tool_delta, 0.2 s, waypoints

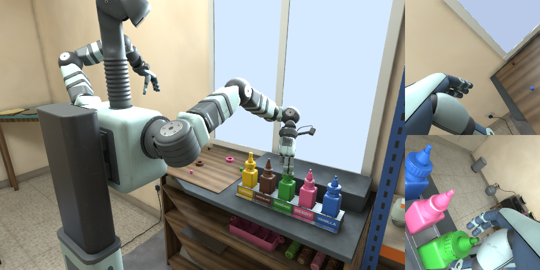R 302 431 868, 0 100 0, -35 0 -94, 50, tips 10 7 104, 21 70 106, 5 69 105, -8 35 50. L -252 199 1276, 0 100 0, -50 0 -87, 81, tips 13 10 103, 18 -89 104, 3 -89 105, -11 -90 102. Base. Camera 593, -1 32 95, 100 2 0

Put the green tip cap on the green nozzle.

R492497460500500461501t502501501i499500500m501501500r500499504 L499501500500500500500 B500500500
